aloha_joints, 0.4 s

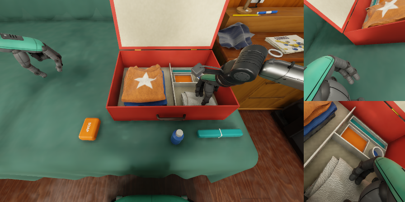R joints 101 62 -82 118 59 -74 59, 568 -200 49, -23 1 -97, 97 0 -23, 37, tips 15 21 124, 24 73 125, 6 73 126, -10 40 67, -21 39 59. L joints 85 75 -49 94 102 -68 -34, 618 359 148, 0 0 -100, -69 73 0, 34, tips 15 -23 125, 24 -71 125, 7 -72 126, -10 -40 66, -22 -39 59. Torso joints 21. Base. Head 0 27. Camera 295 0 436, 56 0 -83, 0 -100 0
[1.488, 1.315, -0.852, 1.632, 1.787, -1.180, -0.601, 0.35, 0.015, -0.023, 0.125, 0.024, -0.071, 0.125, 0.007, -0.072, 0.126, -0.010, -0.040, 0.066, -0.022, -0.039, 0.059, 1.754, 1.090, -1.424, 2.054, 1.028, -1.285, 1.025, 0.39, 0.015, 0.021, 0.124, 0.024, 0.073, 0.125, 0.006, 0.073, 0.126, -0.010, 0.040, 0.067, -0.021, 0.039, 0.059, 0.021, 0.000, 0.000, 0.000, -0.001, 0.479]

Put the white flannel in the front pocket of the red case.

[1.488, 1.315, -0.852, 1.632, 1.787, -1.180, -0.601, 0.35, 0.015, -0.023, 0.125, 0.024, -0.071, 0.125, 0.007, -0.072, 0.125, -0.010, -0.041, 0.065, -0.021, -0.039, 0.059, 1.762, 1.083, -1.416, 2.049, 1.014, -1.288, 1.026, 0.39, 0.015, 0.021, 0.125, 0.024, 0.073, 0.125, 0.006, 0.073, 0.126, -0.010, 0.040, 0.067, -0.022, 0.039, 0.059, 0.021, 0.000, 0.000, 0.000, -0.001, 0.479]
